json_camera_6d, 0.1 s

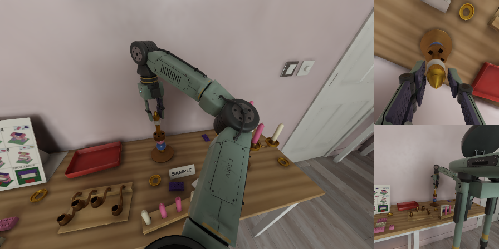R -141 -42 561, 0 80 59, -78 37 -50, 35. Base. Camera 560, 0 -80 -59
{"arm": {"position": [-0.141, -0.042, 0.561], "rotation": [0.623, 0.467, -0.627, -0.782, 0.368, -0.503], "gripper": 0.035}, "base": [0.000, 0.000, 0.000]}

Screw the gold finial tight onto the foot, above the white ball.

{"arm": {"position": [-0.141, -0.042, 0.562], "rotation": [0.696, 0.429, -0.576, -0.718, 0.412, -0.561], "gripper": 0.035}, "base": [0.000, 0.000, 0.000]}
